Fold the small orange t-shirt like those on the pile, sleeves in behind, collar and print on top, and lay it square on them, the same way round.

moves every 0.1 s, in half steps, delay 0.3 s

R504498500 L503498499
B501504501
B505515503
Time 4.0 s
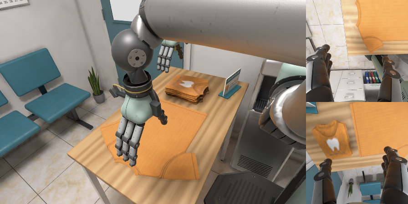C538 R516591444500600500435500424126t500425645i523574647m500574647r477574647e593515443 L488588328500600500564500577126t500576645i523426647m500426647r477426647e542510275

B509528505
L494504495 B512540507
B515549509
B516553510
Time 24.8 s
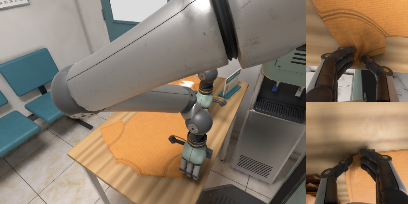C538 R547650410498600498445498417017t500480645i523515647m500515647r477515647e576534465 L524650342498600498556503583019t500519645i523483646m500483646r477483646e464543317

R501504494i500495500m500495500r500494500 L501502498i500504500m500504500r500505500
Rt500504501i500495500m500494500r500494500 Lt500496500i500504500m500504500r500505500
R502504496t500499500i500495500m500494500r500494500 L503504499i500504500m500504500r500505500
Rt500499500i500495500m500494500r500494500 Lt500496500i500504500m500504500r500505500
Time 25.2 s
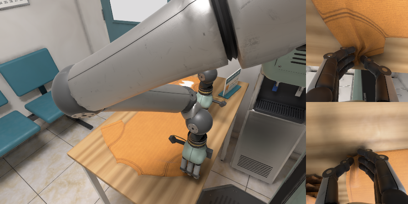C538 R547650409498600498445497417008t500484644i523509647m500510647r477510647e576535465 L524650342498600498556503583011t500515644i523488646m500487646r477488646e465543317

Rt500504499i500498499m500497499r500497499 Li500504500m500505500r500505500
Rt500514495i500495497m500493496r500494496 Lt500496500i500504500r500505500
R504504500t500523489i500491495m500489494r500490494 Lt500501500i500504500m500505500r500505500
Rt500525487i500490495m500486493r500489494 Li500505500m500506500
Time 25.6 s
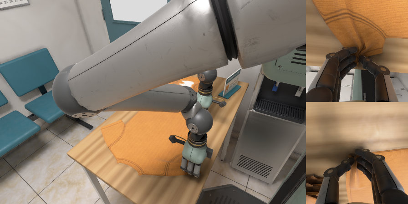C538 R546650408498600498445497417002t500485645i523503647m500505648r477504647e575535464 L524650342498600498556503583004t500512644i523492646m500491646r477493647e465543318

Rr500492496 L501504498i500505500m500501499
Lt500492497i500503498m500504498r500505497
Lt500482492i500506496m500508496r500509495
Rm500482492 Lt500475487i500510494m500513494r500513493
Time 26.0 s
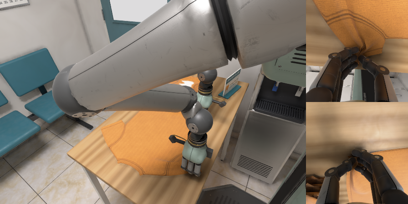C538 R546650409498600498445497417000t500489644i523495643m500507647r477497643e576535465 L524650342498600498556503583001t500513645i523496647m500494647r477498647e465543318

L502502496
Li500506497r500507496
Lm500515493
Lt500486492i500503499r500501500
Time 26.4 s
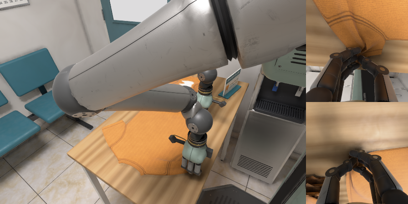C538 R546650409498600498445497417000t500490644i523492641m500508647r477494642e576535465 L524650342498600498556503583000t500510644i523502644m500493647r477504644e465543318

Lm500515493
hold
R501500498 L498496499501500498500i500503498m500517493
R501496498501500498500 L493486501i500502499
R498492499 L489478504503500499500t500488493m500519492r500501500
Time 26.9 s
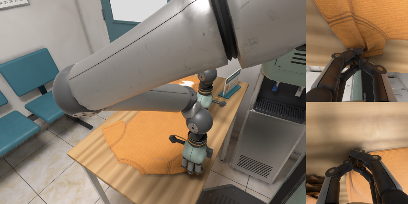C538 R546650409498600498445497417000t500490644i523492641m500508647r477494642e576535465 L524650342498600498556503583000t500501640i523505642m500492647r477511640e465543318

R496488500503500499500t500521488 L488474507503500499500
R492486503504500497500 L489472508i500501500
R492484503m500481492 L487470509502500496500
R491482505499500497500i500499500 L483470512i500499500r500496500
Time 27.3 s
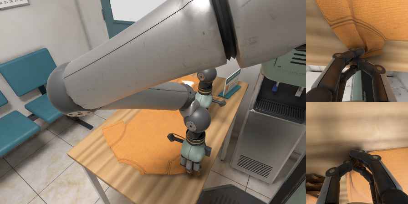C538 R546649409499600498445498417000t500491644i523492641m500509648r477494642e575534465 L522647343499600499556502583000t500499639i523508641m500490648r477511640e463541316

R493484505498500495500 L480470513498500495500i500499500
R493486505498500495500t500517490m500478491 L483470512496500494500
R492486507496500494500 L480470513495500496500t500493496i500497501m500517493r500496502
R492486507496500494500m500477490r500499500 L480472513495500496500t500499499i500495503m500513495r500494503
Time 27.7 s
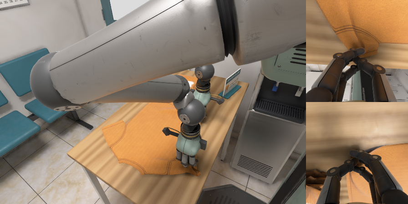C538 R544646410501600499445500417000t500495642i523491641m500511649r477492641e573532464 L519641345501600500556500583000t500499639i523509641m500490648r477512640e460535314

R490488506497500496500i500499500r500498500 L480474515497500496500t500505502i500492504m500509497r500492504
R491490505497500496500 L483478512497500496500t500508503i500492504m500506498r500491504
R493490505497500496500 L486480511497500496500t500507502
R496494503t500515492 L491488505499500497500
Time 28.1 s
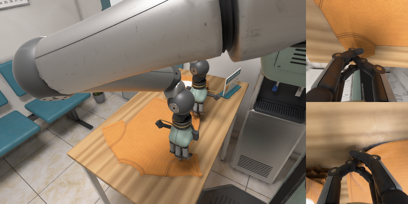C538 R542643412505600497445500417000t500498641i523491641m500512650r477492641e572530465 L515635348505600497555500583000t500500640i523506642m500490648r477506642e458529313

Rm500476490 L497496501
Lt500501501
R503498499t500515491i500499500m500475489r500499500 Lt500493497i500503498m500507497r500504498
Rm500474489 Lt500484492i500508496m500512495r500508496
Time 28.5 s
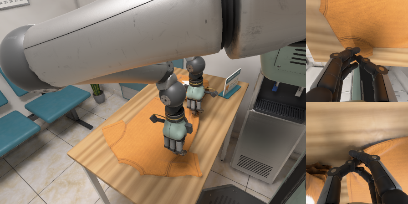C538 R541641413507600495445500417000t500498641i523490641m500512650r477490641e572528465 L511631350507600495555500583000t500507642i523499646m500493648r477498645e457525312

Lt500482489i500509495m500514493r500510495
Lt500490495i500503499m500510496r500504499
R502500501 Lt500498499i500497502m500507497r500497502
Lt500505502i500492504m500504499r500492504
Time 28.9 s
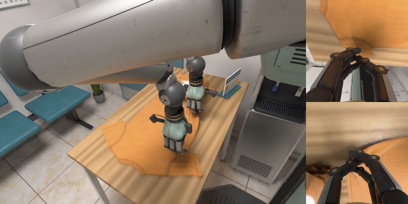C538 R541641413507600495445500417000t500499641i523489641m500513650r477489641e572528465 L511631350508600495556500583000t500504641i523503643m500493648r477503643e457525312

Rr500499500 Lt500506502m500503499
hold
Rt500515491
Lt500498499i500501500m500505498r500501500
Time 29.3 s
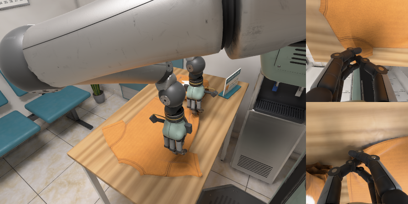C538 R541642413507600495445500417000t500499641i523489641m500513650r477489641e572528465 L511631350508600495556500583000t500506642i523501645m500492648r477501645e457525312

Lt500488494i500506497m500509496r500506497
Lt500480489i500510495m500514494r500510495
Lt500487493i500506497m500510495r500506497
Ri500499500 Lt500496497i500499500m500507496r500499500
Lt500503501i500494503m500505498r500494503
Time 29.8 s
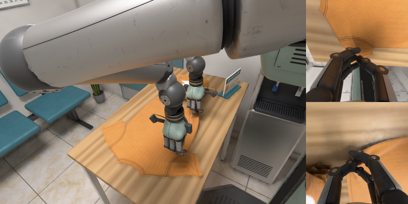C538 R541642413507600495445500417000t500499641i523489641m500513650r477489641e572528465 L511631350508600495556500583000t500505641i523502644m500494647r477502644e457525312

Lt500507502i500492504m500503499r500492504
hold
hold
Lt500498500i500501500m500504499r500501500
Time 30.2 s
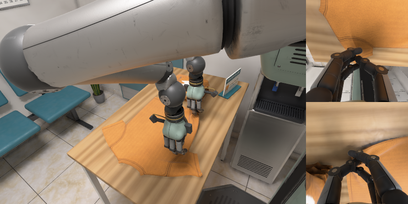C538 R541642413507600495445500417000t500499641i523489641m500513650r477489641e572528465 L511631350508600495556500583000t500505641i523502644m500492648r477502644e457525312

Lt500489494i500506497m500508496r500506497
Lt500481489i500511495m500513494r500511495
Lt500487492i500507496m500510495r500507496
Lt500495498i500499500m500507497r500499500
Lt500503502i500494503m500504499r500493503
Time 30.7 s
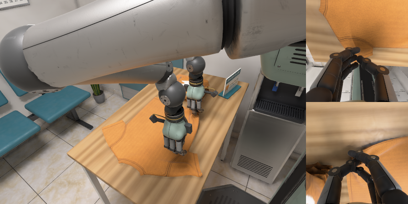C538 R541642413507600495445500417000t500499641i523488641m500513650r477489641e572528465 L511631350508600495556500583000t500507641i523500645m500494647r477500645e457525312

Lt500508503i500492504m500502500r500491504
Li500494503r500494503
Lt500504501
Lt500496498i500502499m500505498r500502499
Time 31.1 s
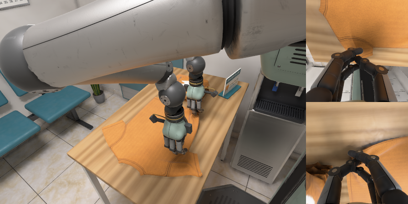C538 R541642413507600495445500417000t500499641i523488641m500513650r477489641e572528465 L511631350508600495556500583000t500504640i523504643m500492648r477504643e457525312

Lt500486493i500507496m500510495r500508496
Lt500480489i500510494m500513493r500511494
Lt500486493i500506497m500510495r500506497
Lt500495498i500499501m500507497r500499501
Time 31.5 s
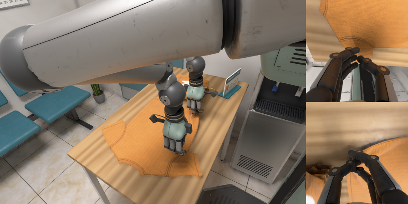C538 R541642413507600495445500417000t500499641i523488641m500513650r477489641e572528465 L511631350508600495556500583000t500509642i523499646m500494648r477498646e457525312

Lt500502501i500494504m500505498r500494504
L505500498t500508502i500489504m500500499r500489504
L511502496t500521504i500483504m500487501r500479504
L514504494501500503500t500533504i500472503m500472502r500468503
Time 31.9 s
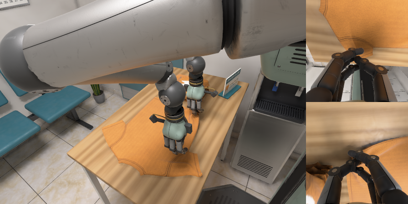C538 R541642413507600495445500417000t500499641i523488641m500513650r477489641e572528465 L511631350508600495556500583000t500502639i523506642m500492648r477506642e457525312

L516506494502500505500t500531502i500470501m500477500r500468501
L519510494t500521501m500482499
L520512492501500503500t500510500i500486499m500491498
L520514492502500505500
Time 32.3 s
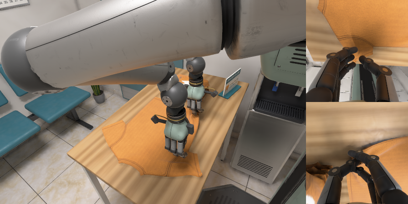C538 R541642413507600495445500417000t500499641i523488641m500513650r477489641e572528465 L513632350507600496556500583021t500519643i523488647m500481649r477486647e457526313

L519516494502500505500t500501500
L519518494502500505500
L519520494502500505500
L517520493503500504500t500499500m500501499
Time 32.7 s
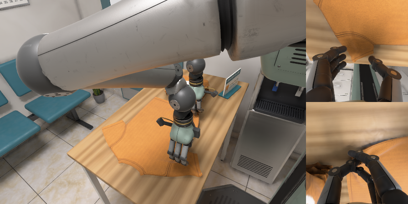C538 R541642413507600495445500417000t500499641i523488641m500513650r477489641e572528465 L517634348504600497556501583058t500539644i523466646m500464647r477464647e459530316

L514520494503500504500
L512522495t500499501
L512524495499500502500e510514512
L509524495
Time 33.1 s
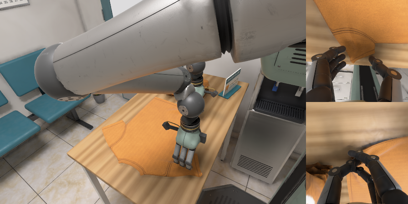C538 R541642413507600495445500417000t500499641i523488641m500513651r477489641e572528465 L520639347500600498556501583058t500539644i523464646m500463647r477464647e461535319

L508522497
L506520496
L506518496
L504510497
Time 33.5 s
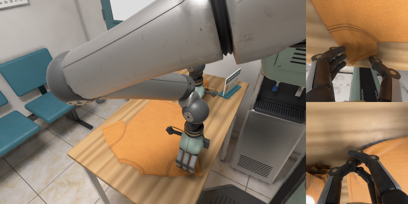C538 R541642413507600495445500417000t500499641i523488641m500513651r477489641e572528465 L522644346499600498556502583057t500538645i523464646m500464646r477464647e463538321

hold
hold
L503500499
L502506501
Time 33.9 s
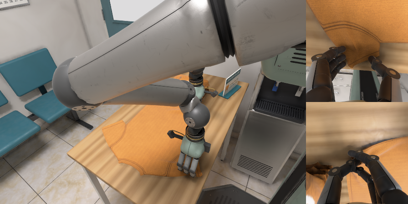C538 R541642413507600495445500417000t500499641i523488641m500513651r477489641e572528465 L523648346499600498556502583056t500538645i523464646m500464646r477464647e465541320

L501510503499500502500
L501510503
L501508503
L502508501
hold
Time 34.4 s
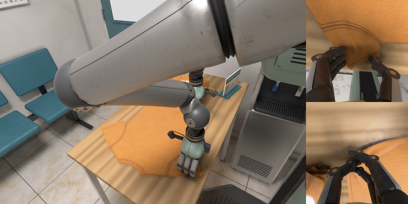C538 R541642413507600495445500417000t500499641i523488641m500513650r477489641e572528465 L523650346498600498556503583056t500538645i523464646m500464646r477464647e465542321

L499504497
hold
Lt500502501i500500501
L500504500
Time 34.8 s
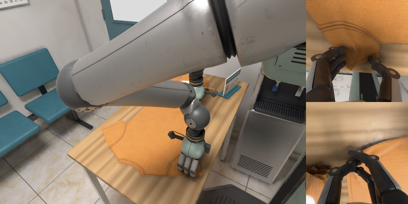C538 R541642413507600495445500417000t500499641i523488641m500513650r477489641e572528465 L524650347498600498556502583055t500536645i523464646m500464646r477464647e465542321

Lt500503501
hold
hold
hold
Lt500499500i500503500m500502500r500502500
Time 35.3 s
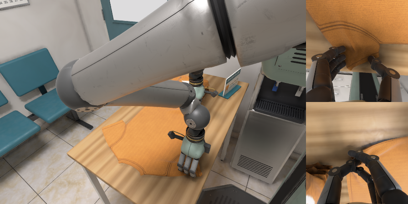C538 R541642413507600495445500417000t500499641i523488641m500513651r477489641e572528465 L523650347498600498556502583055t500536645i523464647m500464646r477464647e465542321

L499504497t500495500i500505500m500505500r500505500
hold
Lt500495500i500505500m500505500r500505500
Lt500495500i500505500m500505500r500505500
Lt500495500i500505500m500505500r500505500
Lt500495500i500505500m500505500r500505500
Lt500495500i500505500m500504500r500505500
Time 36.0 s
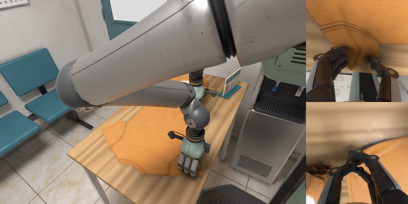C538 R541642413507600495445500417000t500499641i523488641m500513651r477489641e572528465 L523650347498600498556502583047t500534645i523468647m500469646r477469647e465542321

Lt500495500i500505500m500504500r500505500
Lt500495500i500505500m500504500r500505500
Lt500495500i500505500m500504500r500505500
Lt500495500i500505500m500504500r500505500
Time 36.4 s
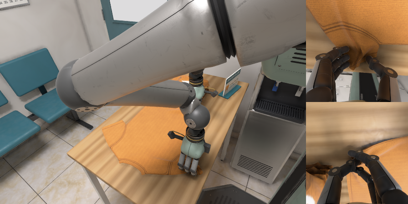C538 R541642413507600495445500417000t500499641i523488641m500513651r477489641e572528465 L523650347498600498556502583038t500530645i523473647m500474646r477475647e465542321

Lt500495500i500505500m500504500r500505500
Lt500495500i500505500m500504500r500505500
Lt500495500i500505500m500504500r500505500
Lt500495500i500505500m500504500r500505500
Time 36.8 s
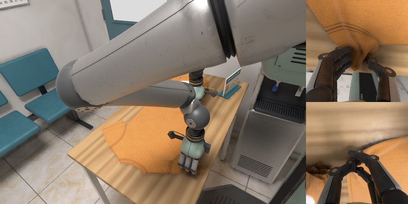C538 R541642413507600495445500417000t500499641i523488641m500513651r477489641e572528465 L523650347498600498556502583030t500526645i523478647m500479646r477481647e465542321

Li500505500m500504500r500505500
Lt500496500i500505500m500504500r500505500
Lt500496500i500505500m500504500r500505500
Lt500496500i500505500m500504500r500505500
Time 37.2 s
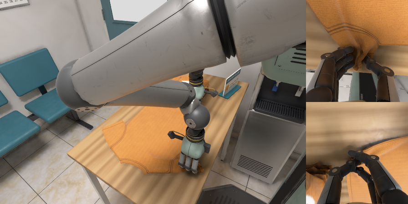C538 R541642413507600495445500417000t500499641i523488641m500513651r477489641e572528465 L523650347498600498556503583021t500522645i523483646m500483646r477486647e465542321

Lt500496500i500505500m500504500r500505500
Lt500496500i500504500m500504500r500506499
Lt500496500i500504500m500504500r500506499
Lt500496500i500504500m500504500r500505500
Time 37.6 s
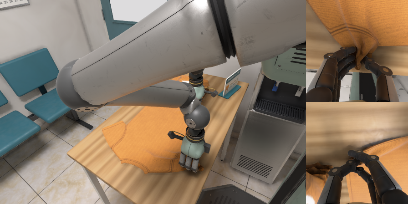C538 R541642413507600495445500417000t500499641i523488641m500513651r477489641e572528465 L523650347498600498556503583013t500518645i523488646m500488646r477492647e465542321

Lt500496500i500504500m500504500r500504500
L499506497t500496500i500504500m500505500
Lt500501500i500504500m500505500
L500504496i500504500m500505500
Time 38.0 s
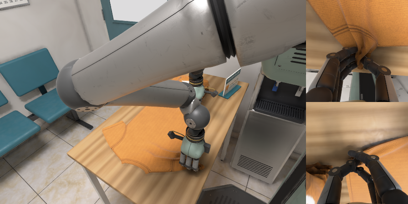C538 R541642413507600495445500417000t500499641i523488641m500513651r477489641e572528465 L523650347498600498556503583006t500515645i523493646m500492647r477498647e465542321

Li500504500m500501500
Lt500492498i500502499m500504498r500504498
Lt500483493i500506497m500508496r500508496
Lt500475487i500510494m500513493r500512493
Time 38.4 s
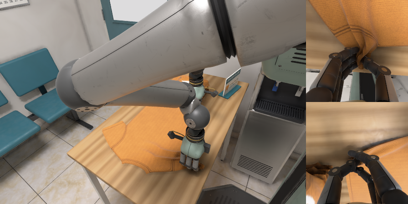C538 R541642413507600495445500417000t500499641i523488641m500513651r477489641e572528465 L523650347498600498556503583004t500516645i523497646m500494647r477499647e465542321

Lr500512494
Lt500477488
Lr500507496
L498504495i500503498
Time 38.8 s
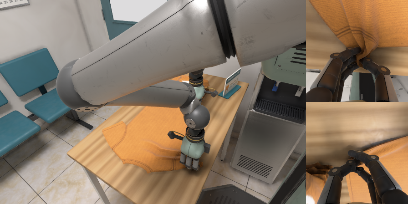C538 R541642413507600495445500417000t500500641i523488641m500513651r477489641e572528465 L523650347498600498556503583002t500513644i523502644m500493647r477504644e465542321

Ri500500499 Lr500503498
L498504495
hold
L499504493
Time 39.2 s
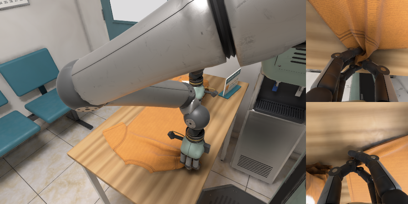C538 R541642413507600495445500417000t500500641i523488641m500513651r477489641e572528465 L523650347498600498556503583001t500511643i523505642m500492646r477509641e465542321

hold
hold
L498506495
L497504492
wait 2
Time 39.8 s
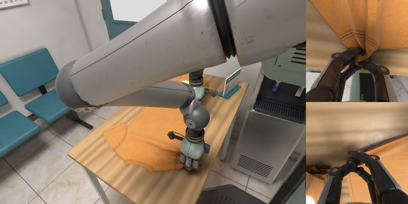C538 R541642413507600495445500417000t500500641i523488640m500513651r477489641e572528465 L523650347498600498556503583001t500511643i523505642m500492646r477509641e465542320

L498506495
hold
L496504494
L497504492
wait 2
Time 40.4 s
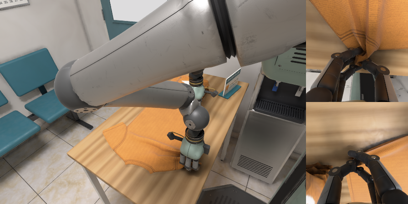C538 R541642413507600495445500417000t500500641i523488640m500513651r477489641e572528465 L523650346498600498556503583001t500511643i523505642m500492646r477509641e465542320

hold
hold
L500506496
hold
hold
L500504496
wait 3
L497496496
R500498500501502498500 L494490499501500498500
R498498499 L492484503
R498496499 L492478503503500499500
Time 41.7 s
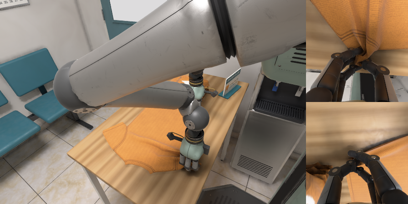C538 R541642413507600495445500417000t500500641i523488640m500513651r477489641e572528465 L522650346498600498556503583001t500511643i523505642m500492646r477509641e465542319

R500496500498500499500 L491476505503500499500i500503499m500518493
R499496502 L490476506
R498496504499500497500 L489476508499500497500m500519492
R496496503 L487476509498500495500t500484491r500502500
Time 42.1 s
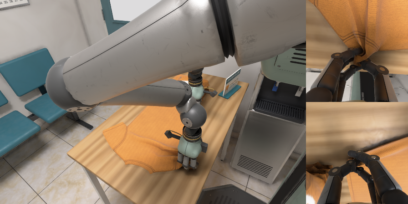C538 R540641413508600495444500417000t500500641i523488640m500513651r477489641e571528465 L521647346499600499556501583000t500508642i523505642m500490648r477510641e463539318

R497496501499500497500 L484474510498500495500
R496496503497500496500 L482472509496500494500
R494494504497500496500 L480474513495500493500
R494494504497500496500 L478476514495500491500
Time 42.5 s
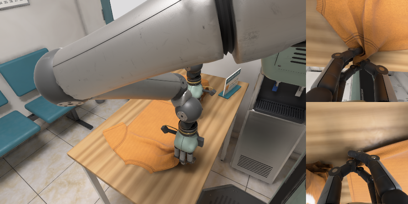C538 R540641414510599494444500417000t500500641i523488640m500513651r477489641e571528465 L518642348501600499556500583000t500506642i523506642m500489648r477511641e461535316

R494494504497500496500 L475478515495500491500
R493494505498500495500 L474480516494500490500t500484491
R490494506496500494500 L473482518492500489500
R490496506495500493500 L470484516492500489500
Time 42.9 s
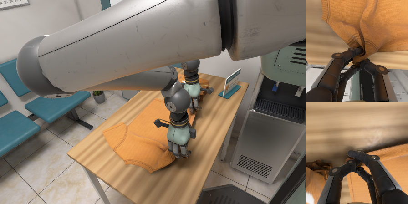C538 R538640415512599492444500417000t500500641i523488640m500513651r477489641e570527465 L513636351507600495556500583000t500506642i523506642m500489648r477512641e458529314

R489496508495500493500 L467486517492500489500
R488496507495500491500 L469488518492500489500m500521491
R488498507494500490500 L468492520493500488500
R487500509494500490500 L469500518493500488500
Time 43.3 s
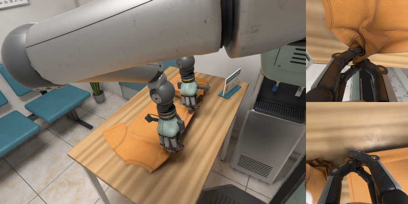C538 R536639416517598489444500417000t500500641i523488640m500513651r477489641e569526464 L507632355515598490556500583000t500506641i523506642m500489648r477512641e457524313

R486504511493500488500 L470506516493500488500
R485504513493500488500 L470510516493502488500
R485504513493500488500 L472512517492502489500
R483506512492500489500 L472514517490500488500
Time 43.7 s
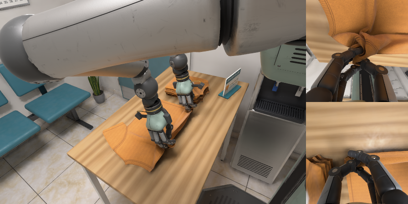C538 R533639418524596484444500417000t500500641i523488640m500513651r477489641e565526462 L500631359524596484555500583000t500505641i523506642m500489648r477512641e457522315

R486508511492500489500 L472516515492500489500
R487508509492500489500 L475516515494500490500
R488508507495500488500m500473488 L476518513494500490500
R488510507494500490500 L479520512494500490500
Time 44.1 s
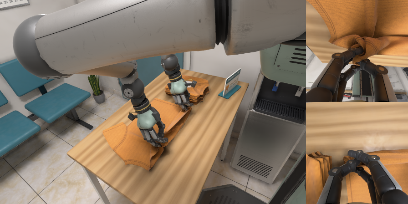C538 R529640421533592478444501417000t500500641i523488640m500513651r477489641e560528457 L493634363533592478556500583000t500505641i523506642m500488649r477512641e458524321

R489510508494500490500 L481522511494500490500
R492510507495500491500 L482522509495500493500i500502499
R493510505496498494500 L485520508495500496500
R494508504496498494500 L488518505495500496500
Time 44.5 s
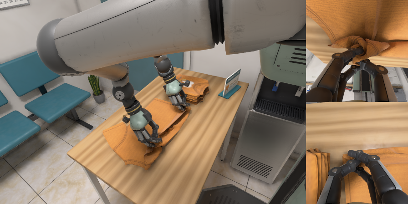C538 R526642423540587473444500417000t500500641i523488640m500513651r477489641e553531450 L488638366540587473556500583000t500505641i523506642m500488649r477512641e462527328

R496506505497500496500 L491516505495500496500
R496506505499500497500 L491516505497500496500
R498506504497500496500 L494514504497500496500
R497504501497500496500 L495510502
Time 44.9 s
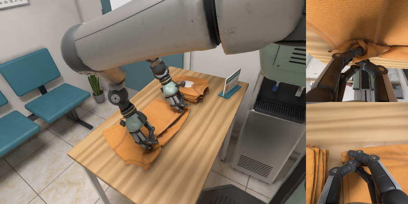C538 R524644424546584470444501417000t500500641i523488640m500513651r477488641e547534442 L484643368545584470556500583000t500505641i523507641m500488649r477512641e467531336

L497506501
L501500498500500500500
L504498497
hold
